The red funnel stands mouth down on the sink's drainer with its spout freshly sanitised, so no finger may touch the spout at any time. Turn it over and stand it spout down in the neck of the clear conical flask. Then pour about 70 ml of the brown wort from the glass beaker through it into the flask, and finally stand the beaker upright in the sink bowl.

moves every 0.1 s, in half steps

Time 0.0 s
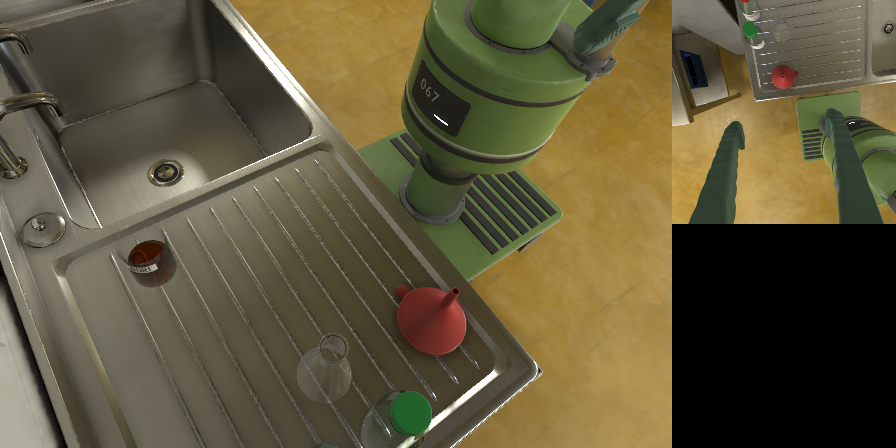C558 R574565324500600500444500583140e588478420

hold
R498506499501502498500
R492516499501504492500
R483536501501508484500
R474554502501514477500
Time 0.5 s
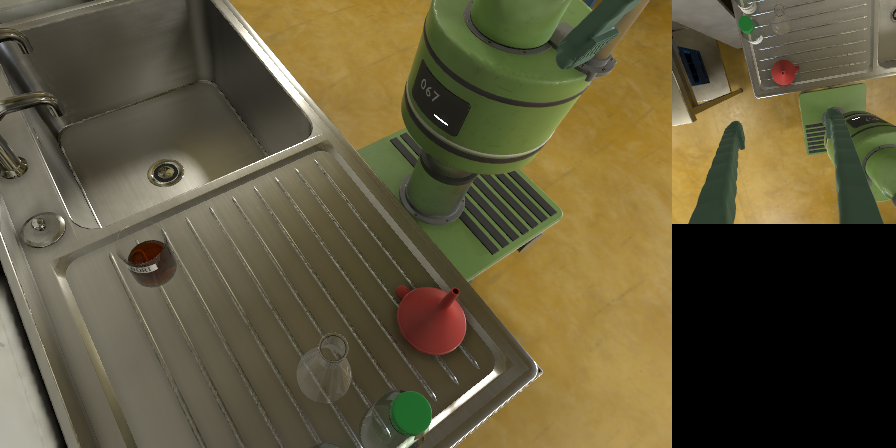C558 R572571325509600501449504586140e587479418

R470568501503518472500
R466572499502518469500
R464576501502518467500
R466576501502520467500
R466576499502520469500
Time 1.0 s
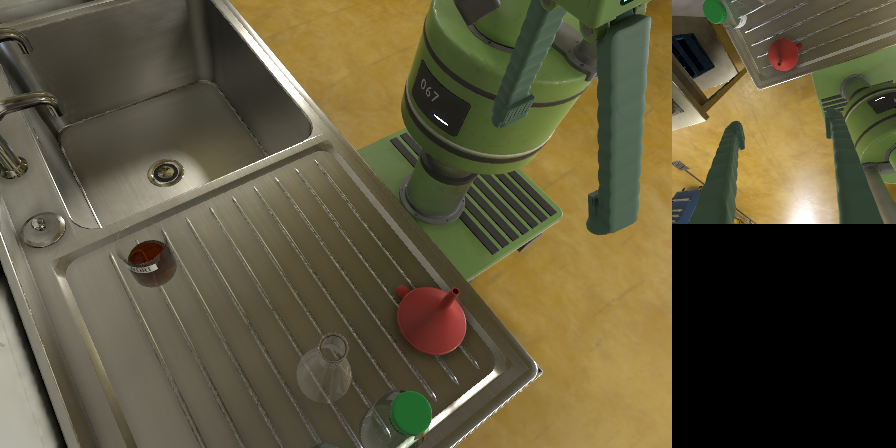C558 R562591325539592499468515594140e575483407

R466576499502518469500
R468576502502518469500
R466576499502520469500
R466576499502520469500
R468576500502520469500
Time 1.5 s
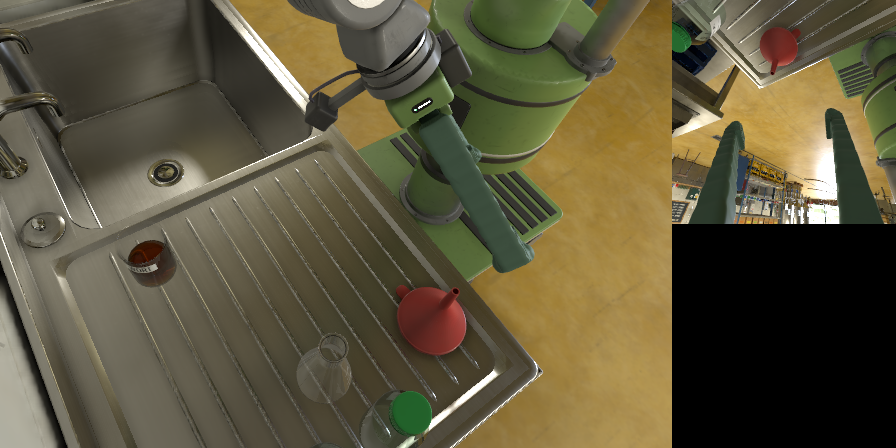C558 R553612325565575491491519598140e554495394

R469576498502520469500
R469576498502520469500
R469576498502518467500
R469576498502520467500
R470576496502520469500
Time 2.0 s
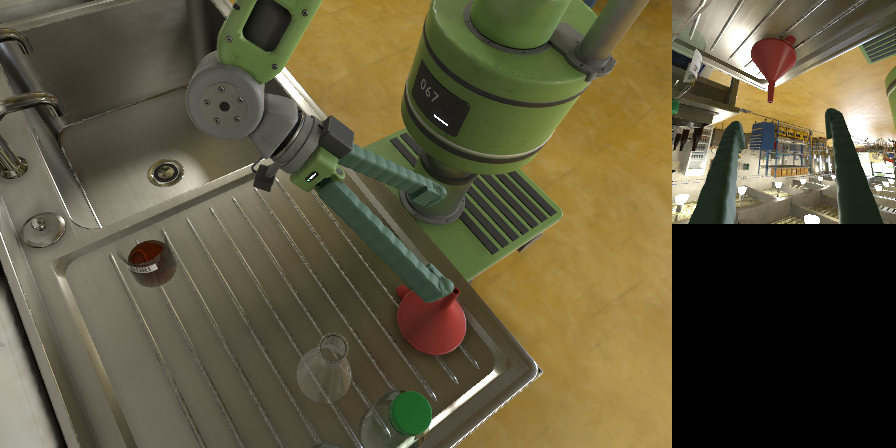C558 R545634324583551479515515598140e529518384

R472576497502520469500
R474578496502520469500
R477580494502520469500
R481576494504520470500
R487572494503520472500
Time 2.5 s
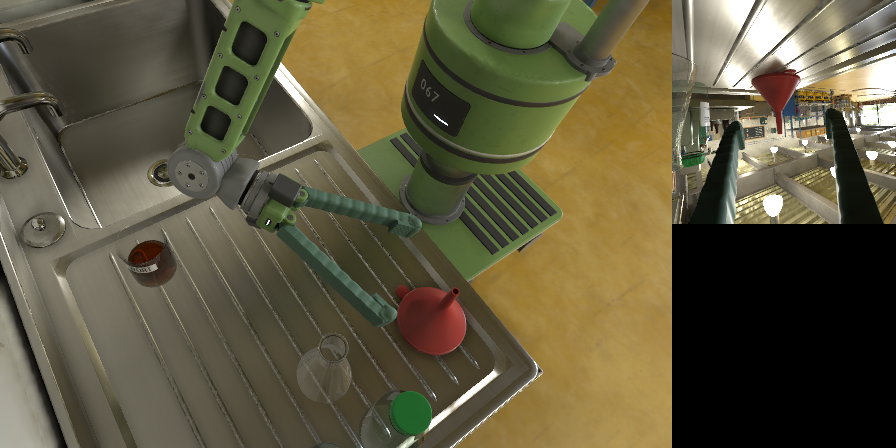C558 R538655323590525465535505594140e509551382

R494558492501516477500
R498540493501512485500
R501520496501506492500
hold
R500502500
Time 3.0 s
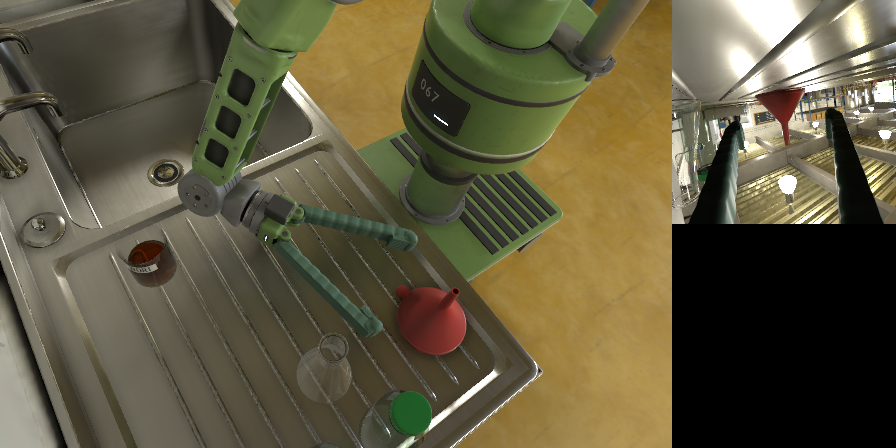C558 R538662321590515459542500591140e505567382

hold
hold
R508504496
R520508490500500500493
R535516482
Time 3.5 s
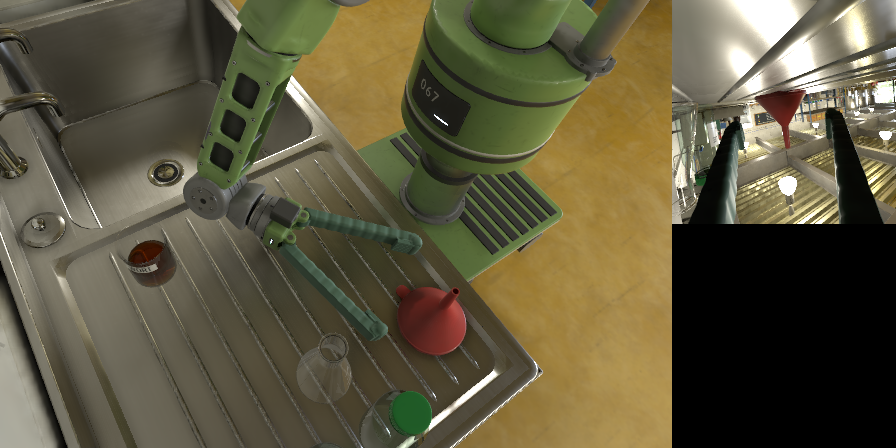C558 R541664320590516459542500591140e505567381

R550524477500500500487
R555528474
R549528474500502500483
R538526481
R528522486501500503489
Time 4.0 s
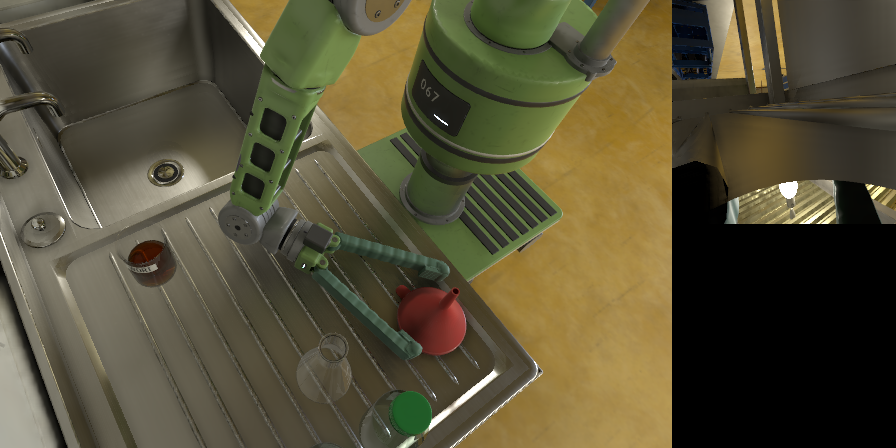C558 R553671314590515459542500591121e510570374

R520516485
R508508484500500500500
R499508485
R497508489
R501508492
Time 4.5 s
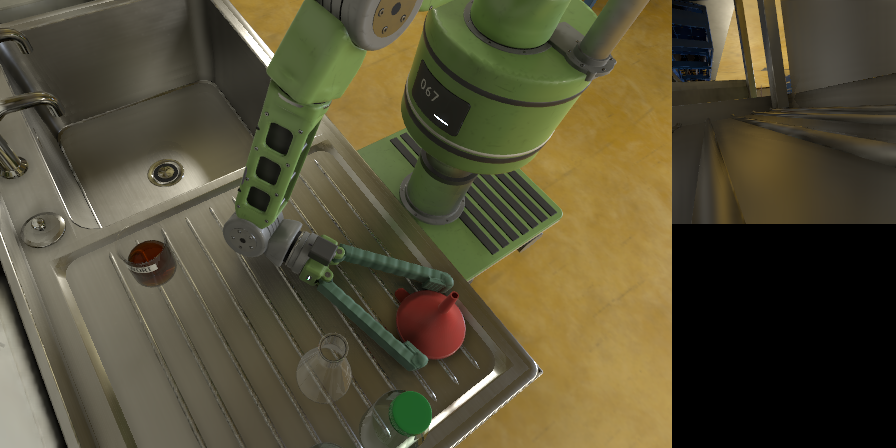C558 R555673310590516459541500591121e512573371

R499510496
R499512496
hold
hold
R497508497499502502496
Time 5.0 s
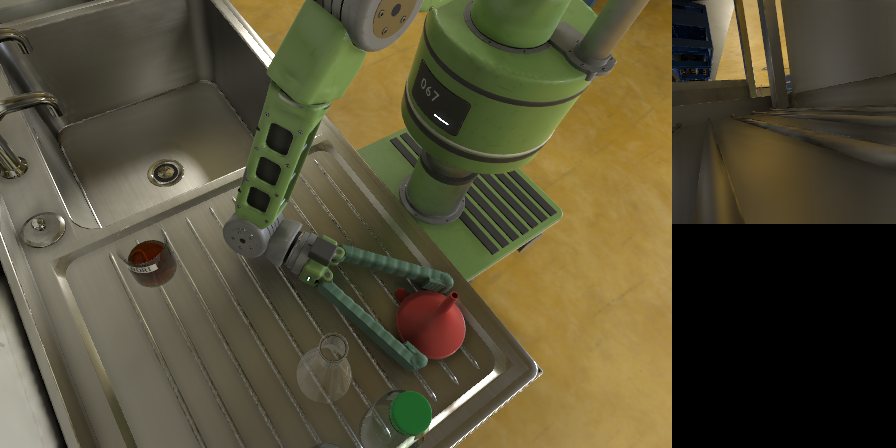C558 R555673310590515459541500591121e512574371

R494504498499502502490
R494504498499502502490
R494504498500500500490
hold
R496504501499500502487
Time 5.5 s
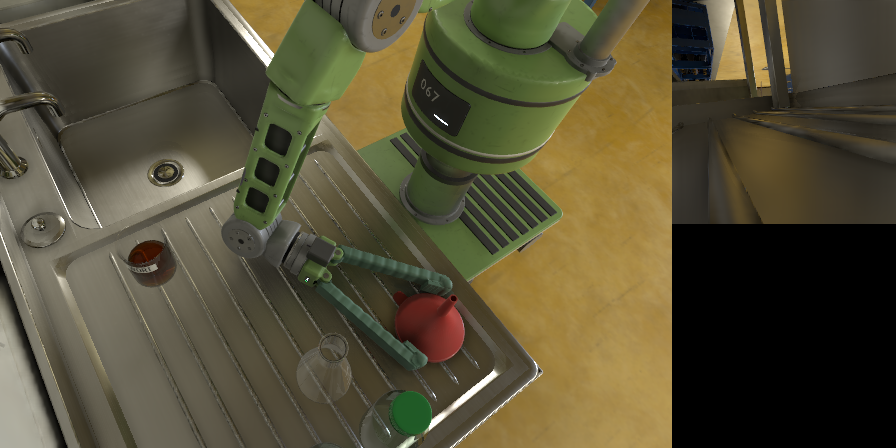C558 R554673310590515459541500591112e512574371

hold
hold
hold
hold
hold
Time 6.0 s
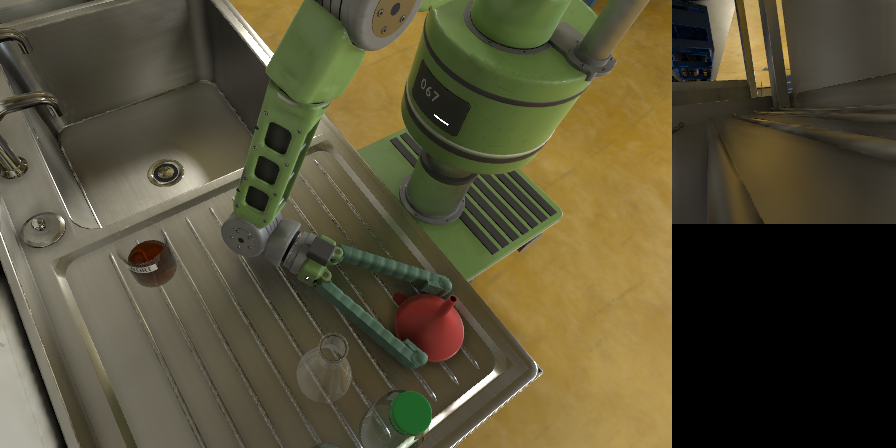C558 R554673310590516459542500591110e512573372

hold
R500498500
R500488500
R500472500492500504500
R497460501485500506500
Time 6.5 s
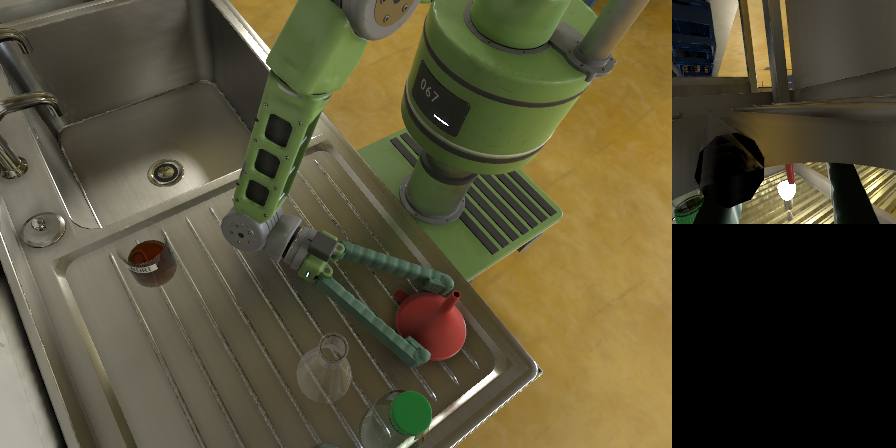C558 R554669310589516458542505591109e512570372

R496452499477500507500
R494450498469500511500
R492450497465500511500
R491450497464500513500
R489452494464500513500
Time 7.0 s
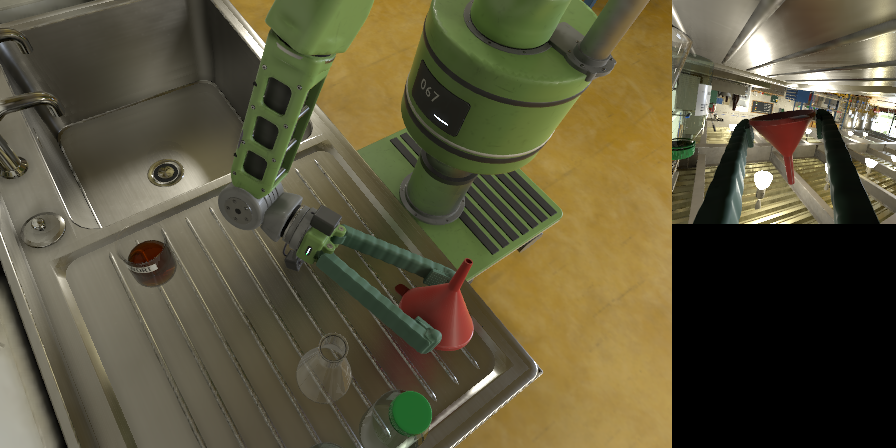C558 R552657310588513453541533585109e512559375

R489454494464500513500
R487456494466500514500
R484458492466500514500
R482460492466500514500
R482462492465502516500
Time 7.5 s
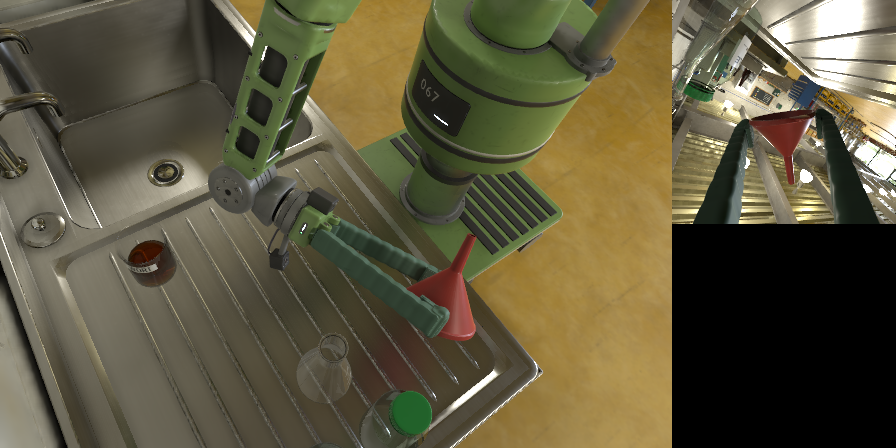C558 R548644307585509449533567567109e512552377

R480462491465502516500
R478462491465502516500
R476464490465504516500
R476466490465504516500
R477468488467504517500
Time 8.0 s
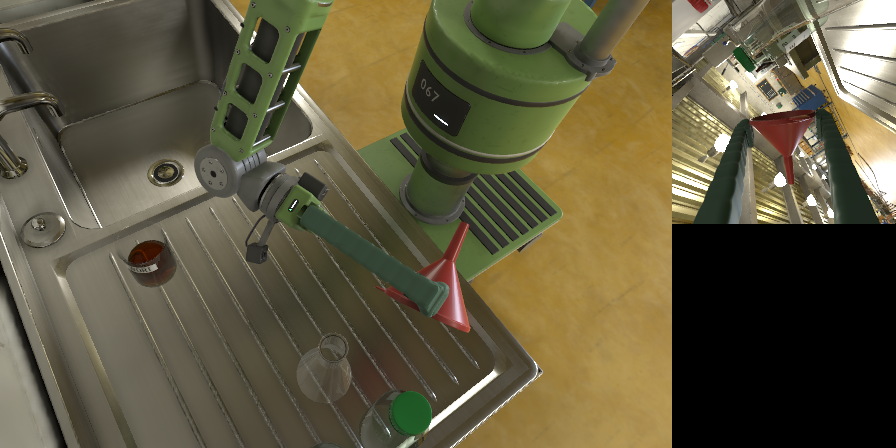C558 R542634305583505444521589539109e512547380

R475470487467504517500
R474470489467504518500
R474472489467504518500
R474474489467504518500
R472474489467506518500
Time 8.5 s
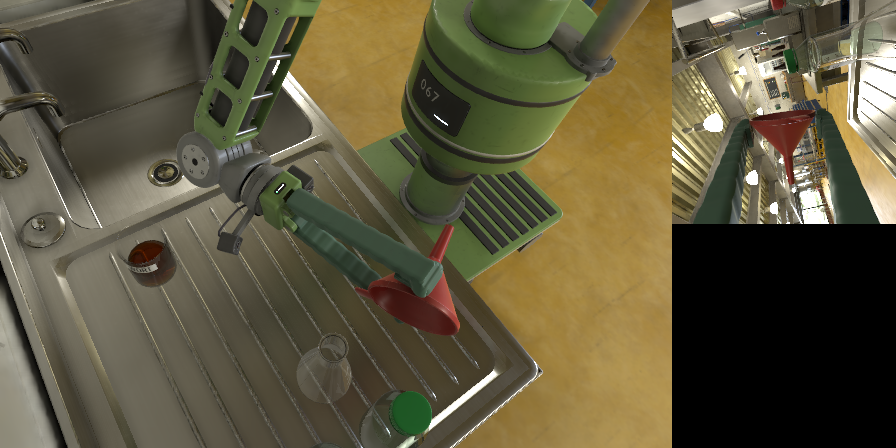C558 R534626302580501440505600508109e512545382

R473474487468506519500
R475478487468506519500
R475480487468506519500
R472480489468508519500
R474480489470508522500
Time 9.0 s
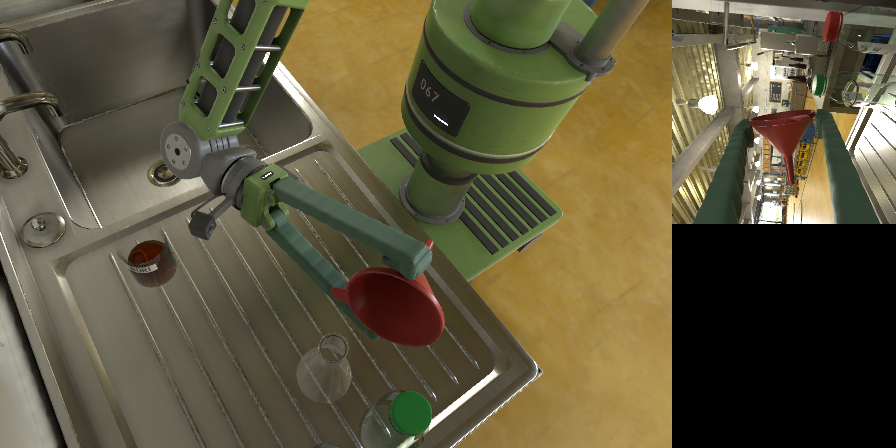C558 R527620298576497436485597478109e511544384

R474482489470508522500
R474484489470508522500
R474486489470508522500
R476486490470508522500
R478486489472508522500
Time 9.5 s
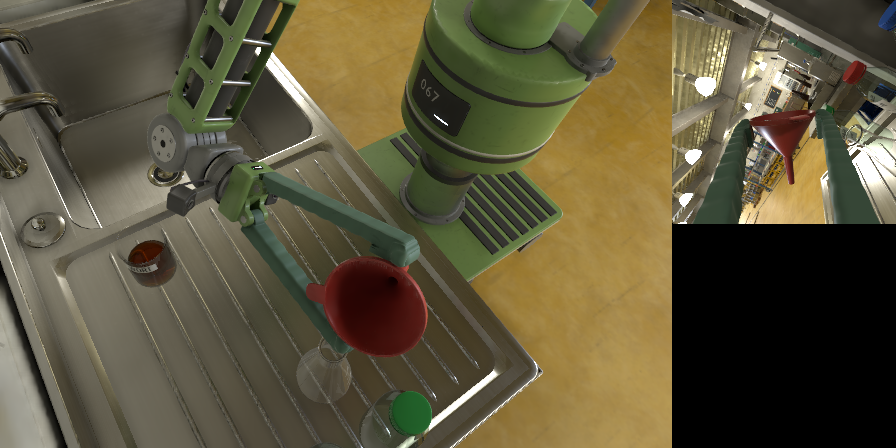C558 R520615295573494432464581454109e510545385

R480488491472508522500
R480488491471508524500
R480490491471510524500
R482492492472510522500
R484492492472510522500
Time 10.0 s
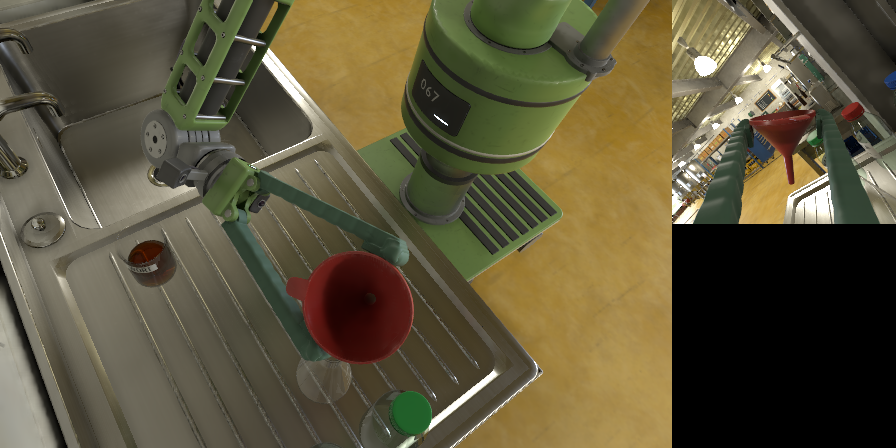C558 R515613293569490428443555439109e509545386

R484494492471510524500
R485494493473510525500
R489494496473510525500
R491496497473510525500
R491498497475510525500
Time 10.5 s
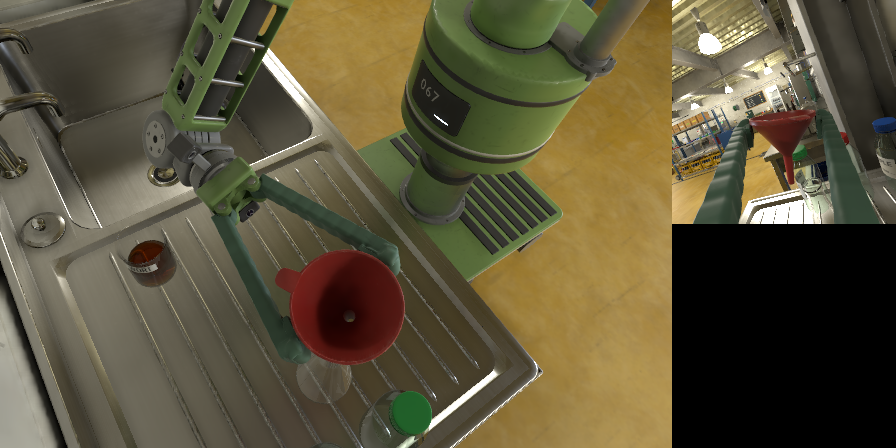C558 R511611291565487425428522434109e508546386

R494498498475510523500
R496498499479510520500
R499500497484508516500
R498500499490504511500
hold
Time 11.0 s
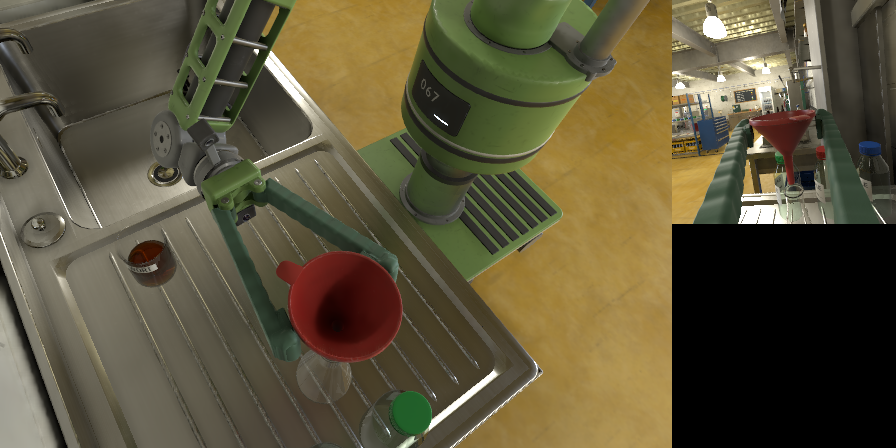C558 R510611291562485423422500438109e508546386

R500500500
R500500500500500500500
hold
R500500500
R503506499
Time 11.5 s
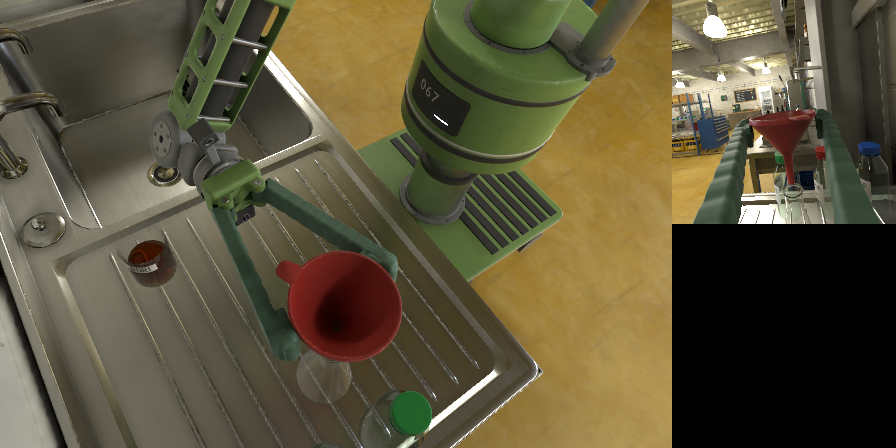C558 R510611291562485423422500438109e508546386

R503514497
R503528499
R501540498
R501548498
R500550500
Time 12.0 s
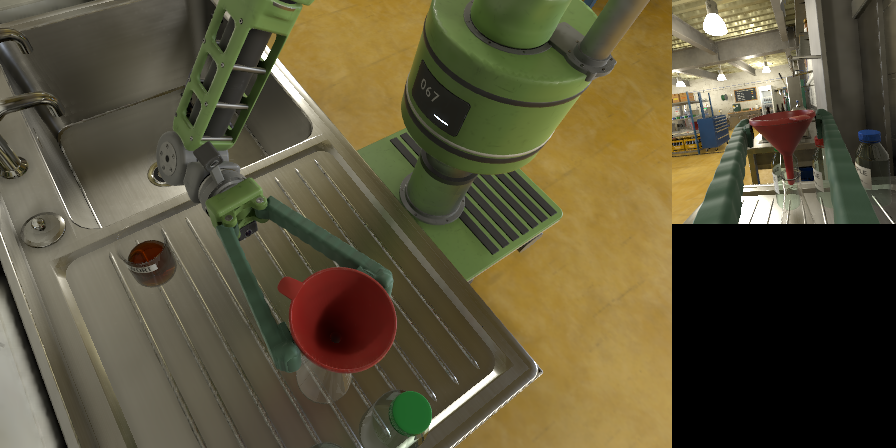C558 R511621290562485423422500437109e507553385

R500548500
R500542500
R502534501
R500524500
R500514500
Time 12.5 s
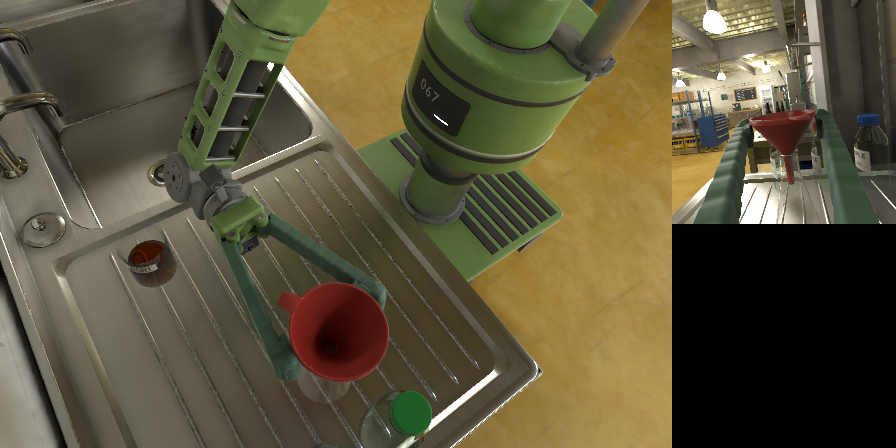C558 R511630291562485423422500437109e505562383

R500510500
hold
hold
R500500500
hold
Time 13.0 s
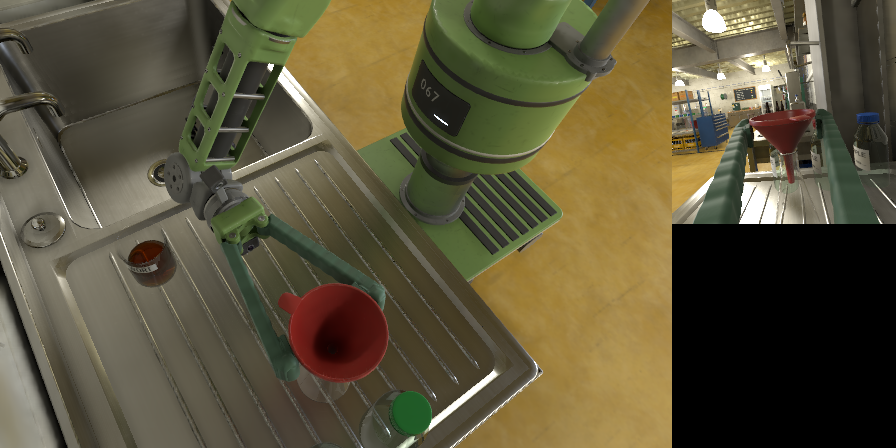C558 R511631291562485423422500438109e505563383

hold
hold
R500500500500500500531
hold
hold
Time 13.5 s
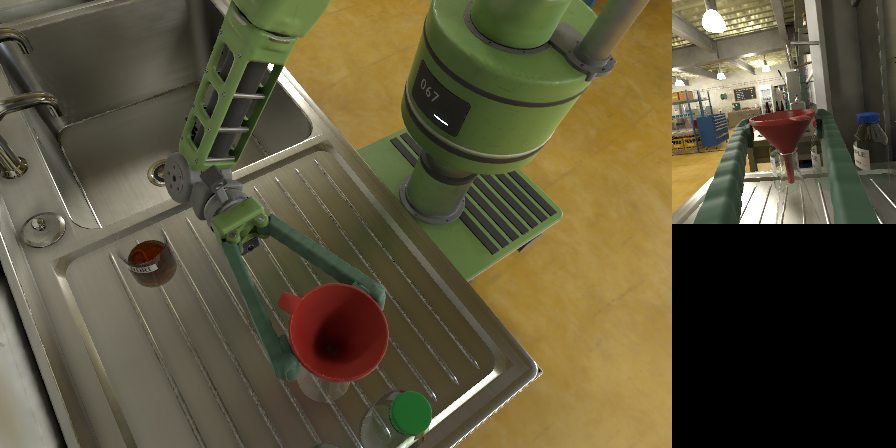C558 R511631291562485423422500438109e505563383

hold
hold
hold
hold
hold
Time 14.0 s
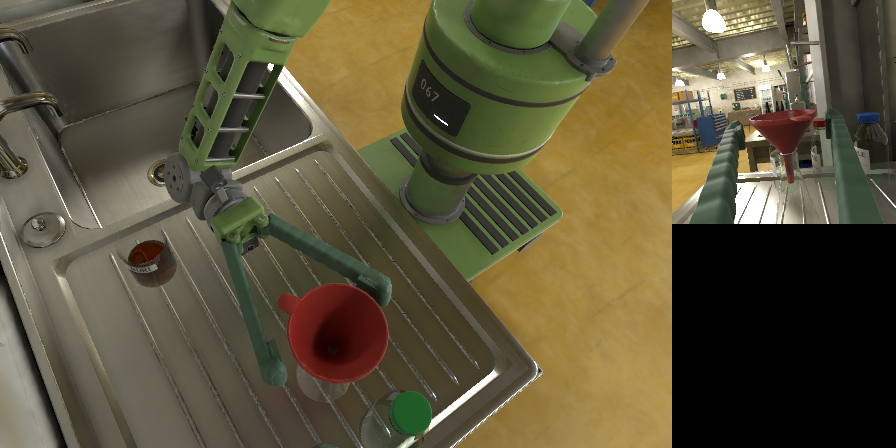C558 R511631291562485423422500438140e505563383

hold
hold
hold
hold
R494502506
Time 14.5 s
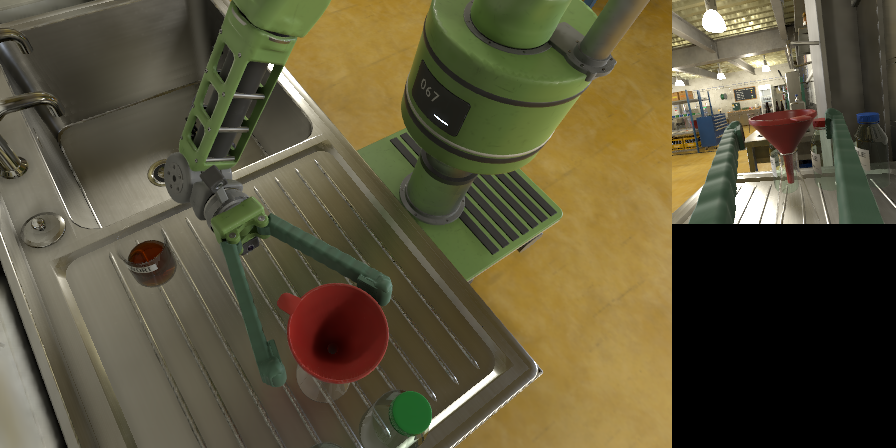C558 R511631291562485423422500438140e505563383

R485504518
R472504535
R461504548
R451504560502502501500
R443504565506504502496
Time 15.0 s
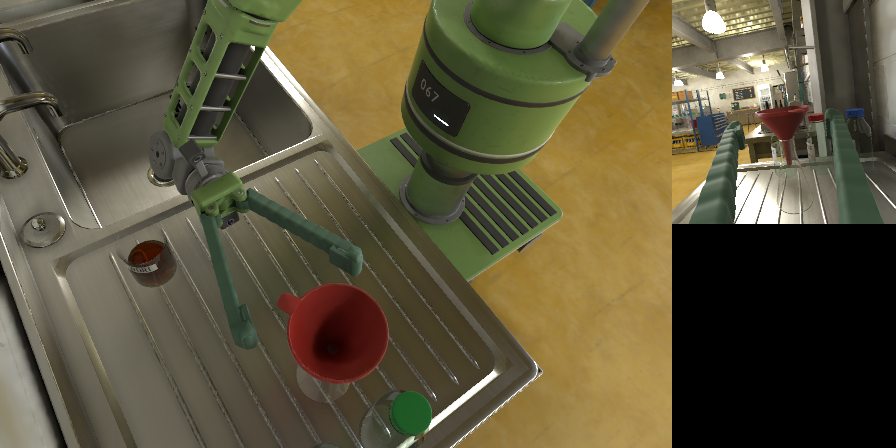C558 R501632303561486422421501439140e500564391

R439508564515510507500
R436512561522514509491
R432516558526516511500
R430520553530518512487
R431522551532520513500
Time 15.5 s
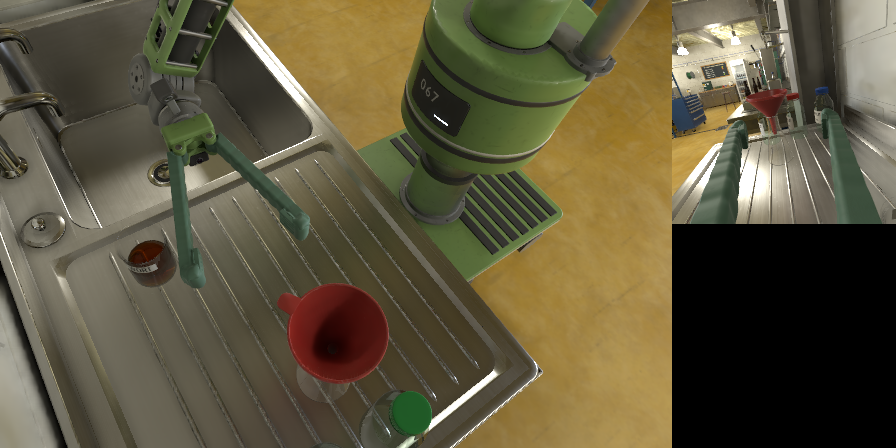C558 R482636319548510413412506452127e496552407

R431520551532520513494
R429522550532520513500
R427524549532520513495
R427524549532520513500
R427526549532520513495
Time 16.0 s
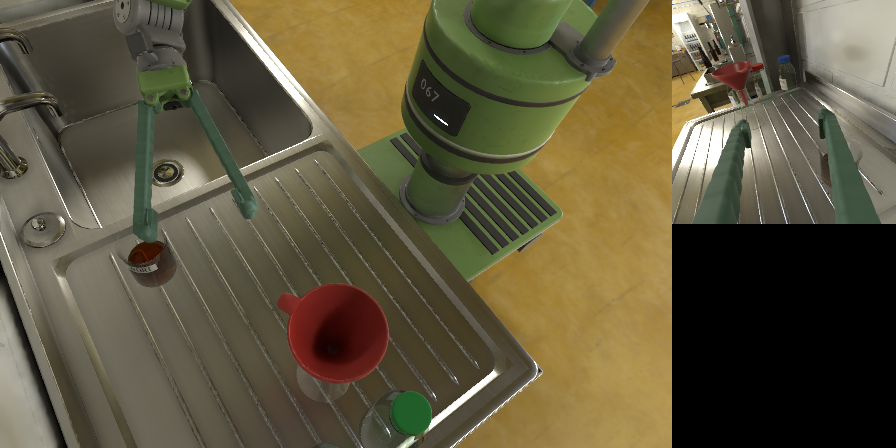C558 R462643333528540412404506472116e499537418

R425528547532520513500
R427528543532520513496
R431530538530520512500
R437532532528518511500
R453526520520514509500
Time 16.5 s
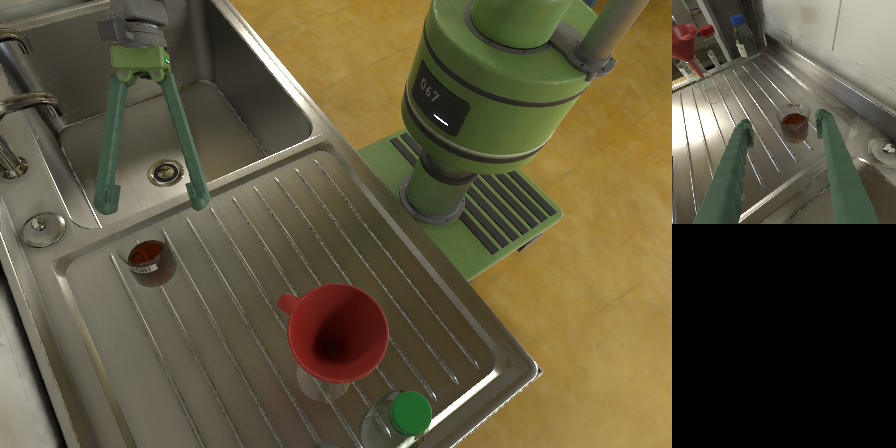C558 R443651344508563423400501490109e502530421

R472518510515510505500
hold
R498502499
hold
R500500500
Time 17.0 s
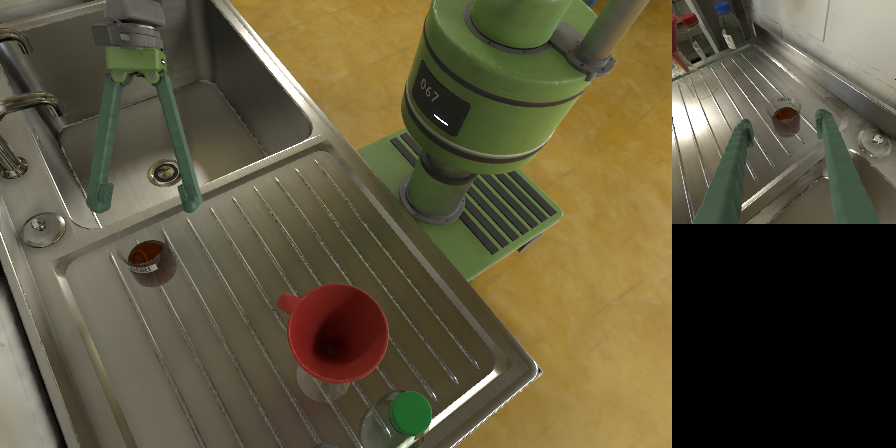C558 R441653345505567426400500494109e503529420

R501502498500500500497
R497510495
R498520487
R499534472
R499544460
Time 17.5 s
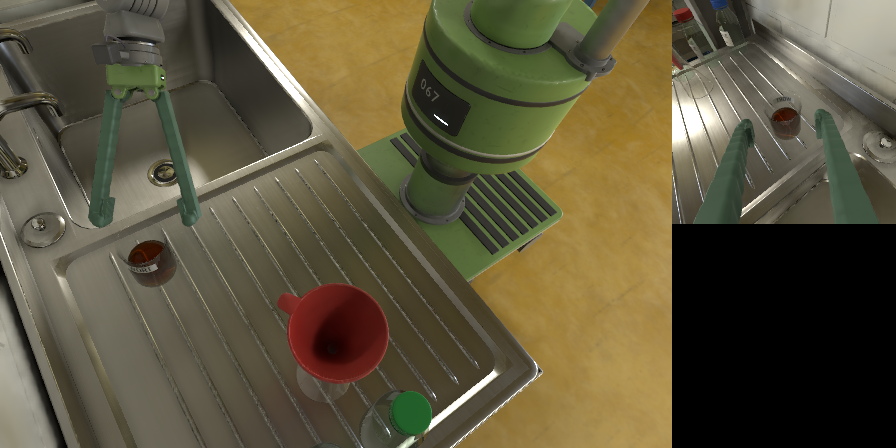C558 R440658340505567426400501493106e501532418

R501546454499500502494
R502542454499500502491
R502536461
R502528469
R500518481
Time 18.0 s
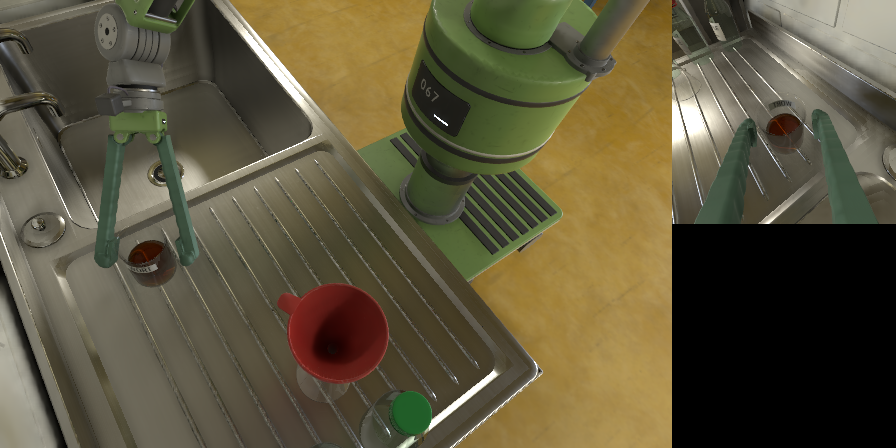C558 R441668330505567426400500493097e499541411

R501510490
hold
R499500497
hold
hold
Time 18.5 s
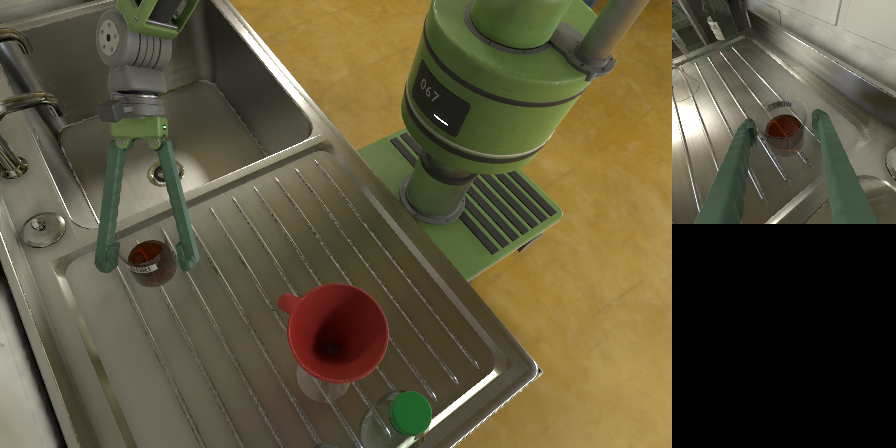C558 R441669329505567426400500493097e499543410

R500500500500500500461
hold
hold
hold
hold
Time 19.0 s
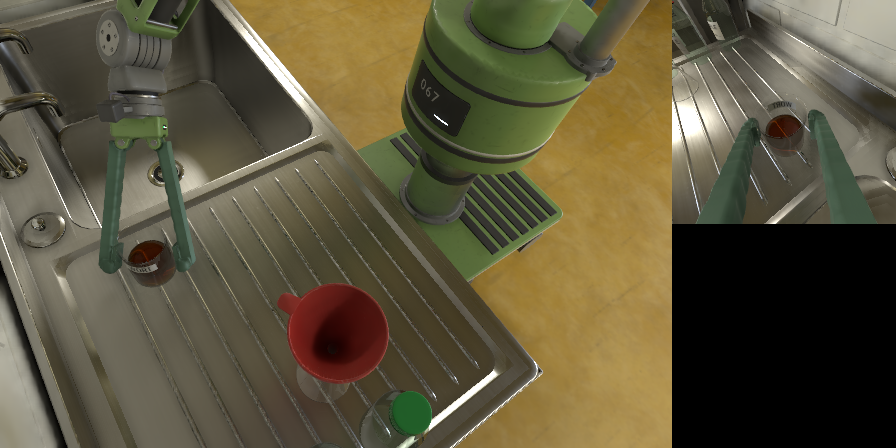C558 R441669329505567426400500493081e499542410

hold
hold
hold
hold
hold
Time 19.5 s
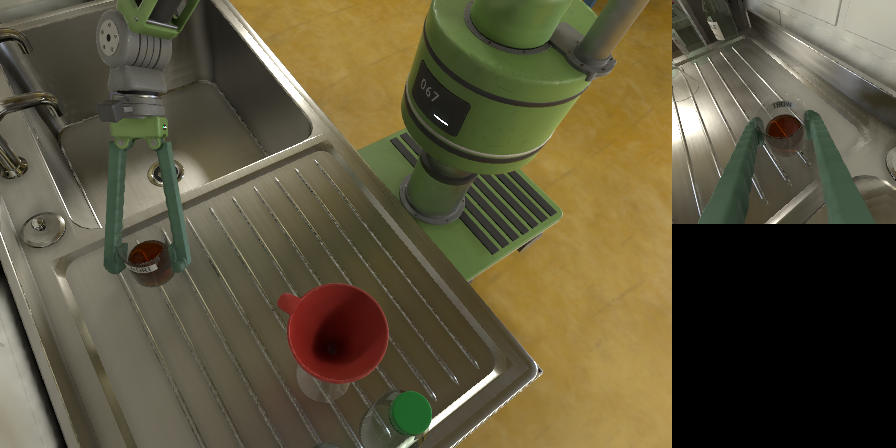C558 R441669329505567426400500493071e499542410

R500498500
R500494500
R502486501
R509470499500496500500
R516456497500492500500
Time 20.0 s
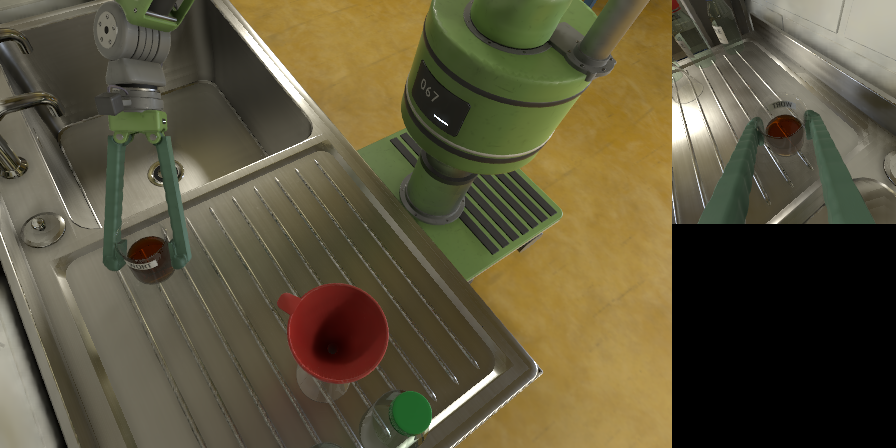C558 R442665328506567426400500491070e500540410

R527442494502488501500
R540432492504486499500
R555428487508482501500
R564430483512480502500
R569436483518480504500
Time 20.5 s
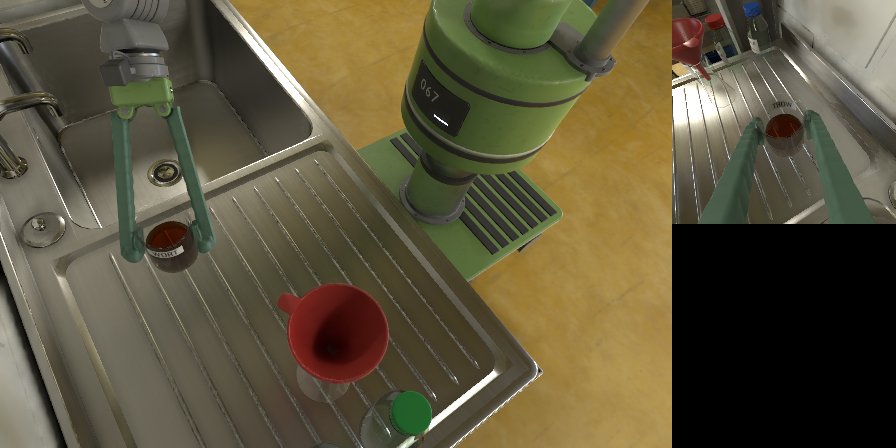C558 R456647325515572433403499477070e509525408

R570440485523480506500
R568446485529482508500
R564452483533484509500
R564458483535484509500
R563460483534484511500
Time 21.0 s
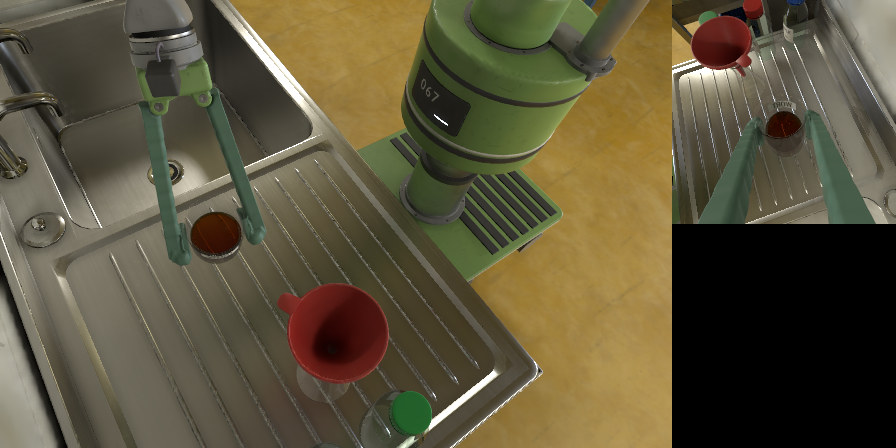C558 R474633321517590459408500462070e527508400

R563462481532484513500
R564462477529484514500
R566464473525484513500
R564470471522484511500
R553478473516486508500
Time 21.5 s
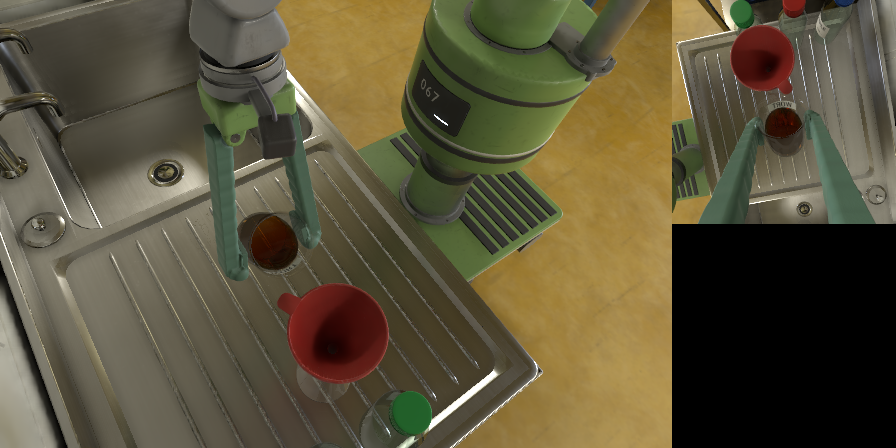C558 R492624314509598485414500448070e544502391

R544484477509490503500
R529492482504492501500
R518496489
R508498494500498500500
hold
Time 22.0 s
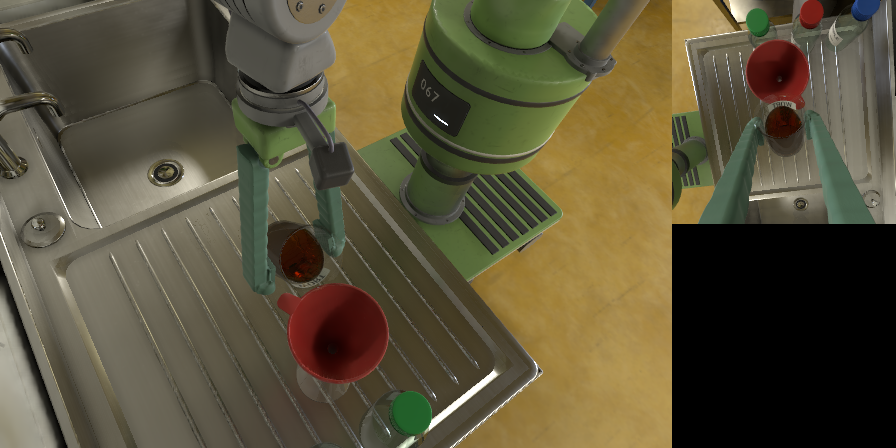C558 R497623311508599489417500444070e548501388

hold
hold
hold
hold
hold
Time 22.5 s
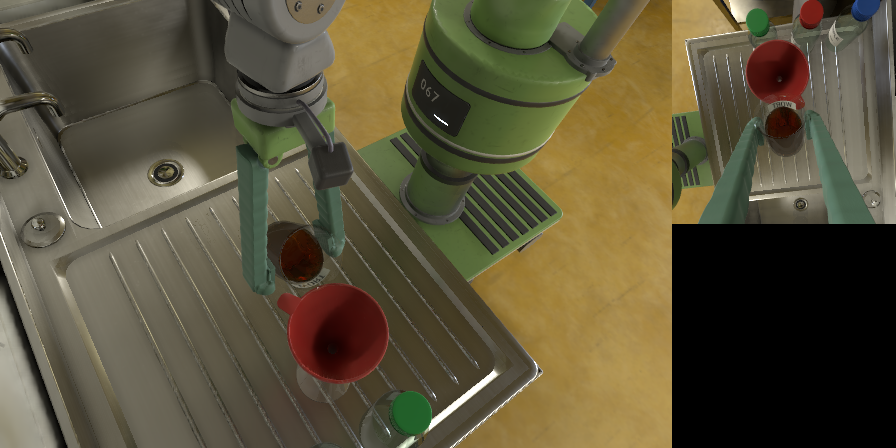C558 R497623311508599489417500444070e548501387

hold
hold
R501496498503500503500
R501492496509500505500
R504490495516500509500
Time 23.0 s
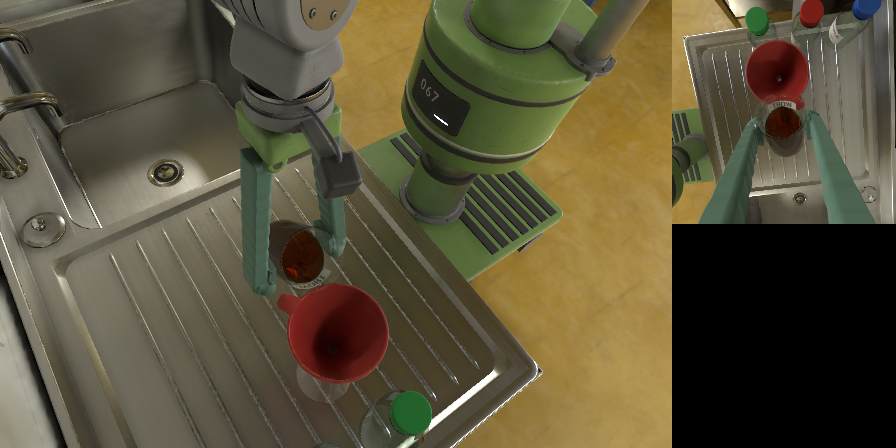C558 R498622310505600493417501444070e548502386

R506488494521500513500
R507488492526500517500
R507488492525500519500
R504492493522500516500
R502492494519500513500
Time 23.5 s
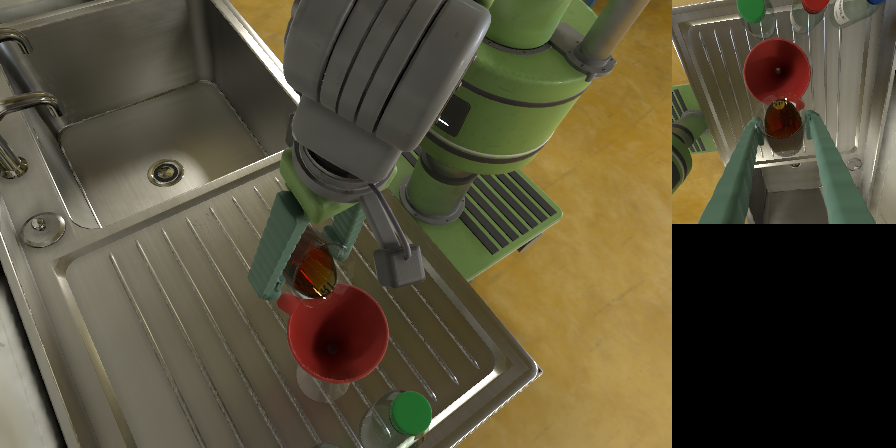C558 R499619308490598515417501444070e553507376

R501494498515500511500
R500498500512500508500
R502498501509500505500
R500498500507500504500
R502500501507500504500
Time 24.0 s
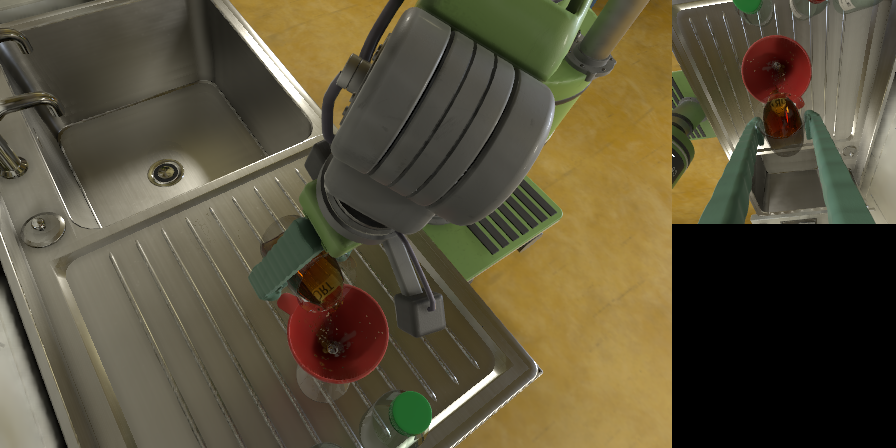C558 R499619308484595525417501444070e555512370

R500498500506500506500
R500498500507500504500
R500498500507500504500
R500498500507500504500
R503498499507500504500
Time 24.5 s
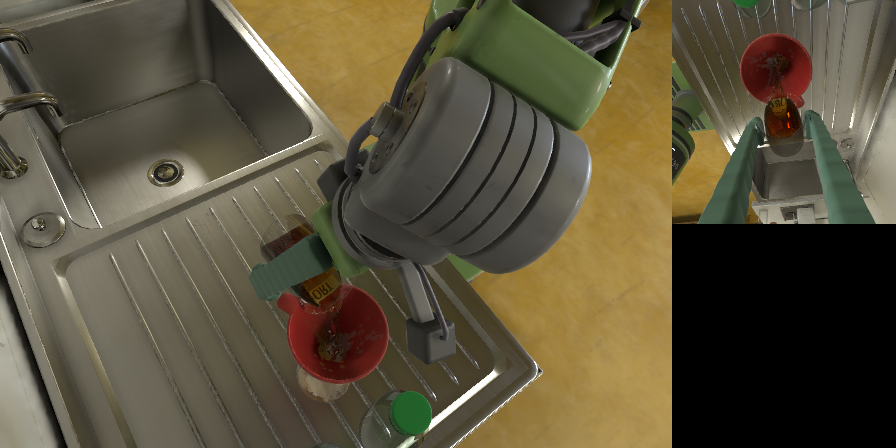C558 R499618308480593531417500445070e556515366

R501498498507500504500
R500498500508500507500
R500500500509500505500
R500498500507500504500
R501498498507500504500
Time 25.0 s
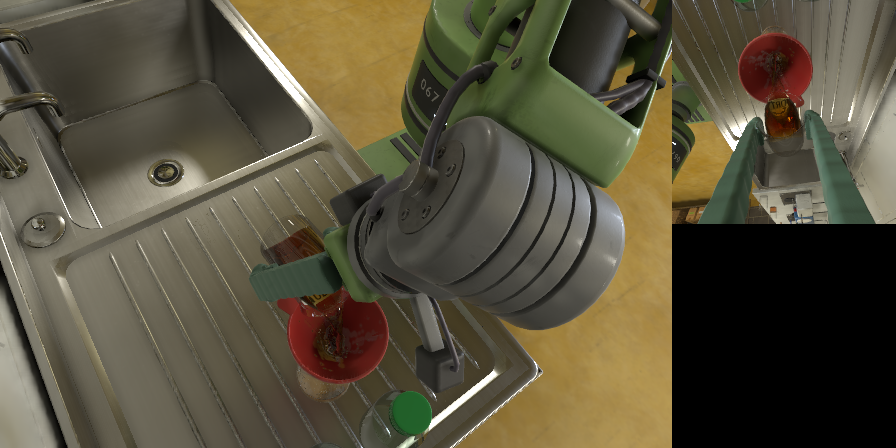C558 R499618308475589538417501445070e557519362

R502498501507500504500
R501498498505500504500
R500500500505500504500
hold
hold
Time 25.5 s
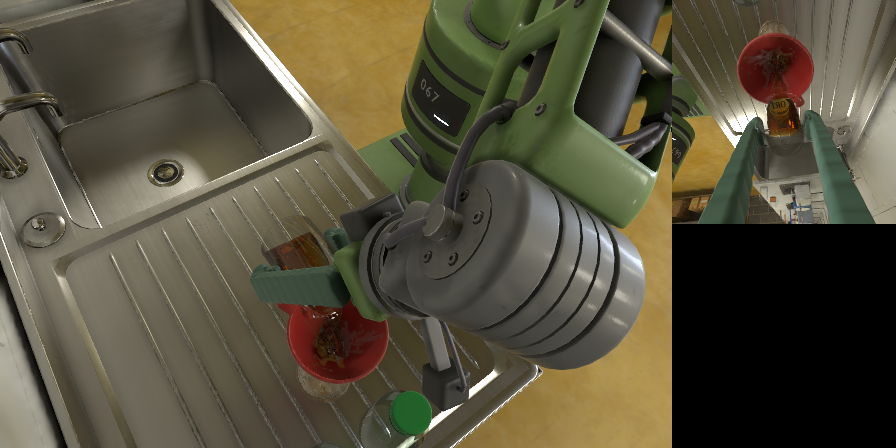C558 R499618308473587542417500445070e558522359

hold
hold
R500498500
hold
hold
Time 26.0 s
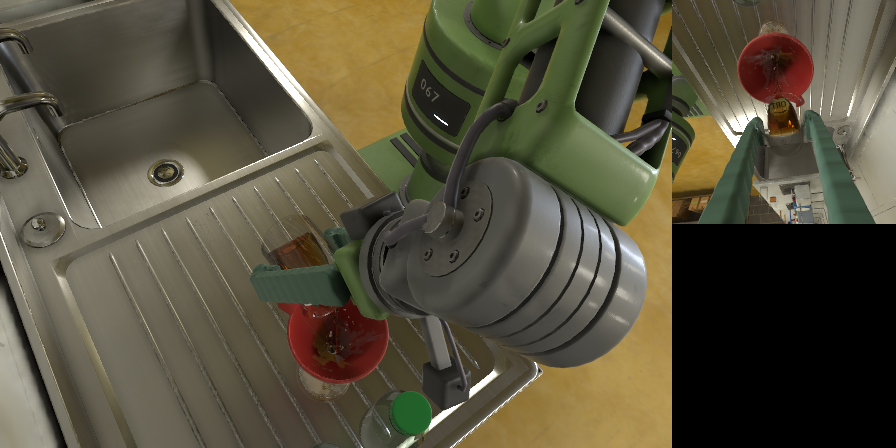C558 R499618308473587542417500445070e558522360

hold
hold
R500500500498500499500
R500500500495500496500
R499500502490500492500
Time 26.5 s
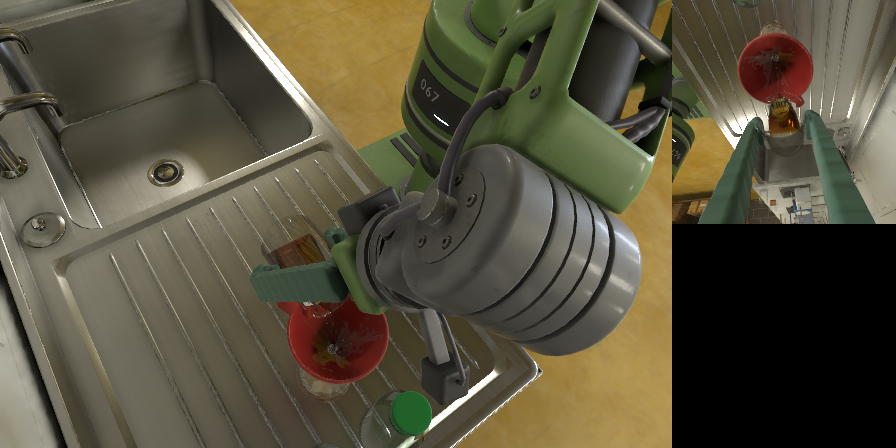C558 R499618308474588539417500445070e558521360

R499502502481500487500
R499502502476500484500
R499500502473500480500
R499502502473500480500
R499504504473500480500
